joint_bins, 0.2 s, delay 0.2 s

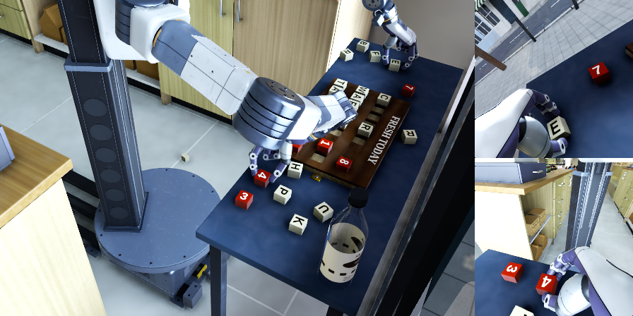R joints 81 47 -114 98 -67 97 91, 331 -298 779, -29 -51 -81, -87 50 0, 26, tips 15 26 124, 24 67 125, 7 67 125, -11 43 56, -22 42 51. L joints 71 27 -82 53 70 -43 12, 753 200 781, 0 0 -100, -96 29 0, 39, tips 15 -20 124, 23 -74 126, 6 -74 125, -10 -40 65, -21 -39 59. Torso joints 635. Base. Camera 257 -1086 1588, 1 72 -69, 100 1 3

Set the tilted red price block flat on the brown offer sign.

128 128 128 128 128 128 128 89 128 125 128 128 131 128 128 131 128 128 128 128 128 128 128 128 128 128 128 128 128 128 102 128 128 128 128 128 128 128 128 128 128 128 128 128 128 128 128 128 128 128
